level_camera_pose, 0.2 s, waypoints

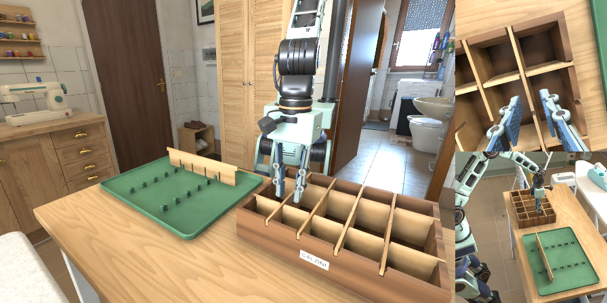R 132 271 454, 0 100 -1, -79 0 61, 30. Base. Camera 364, -1 36 93, 100 4 0
R533568363500600499421500561030 B500500500

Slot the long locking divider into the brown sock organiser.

R530559367500600499416500555030
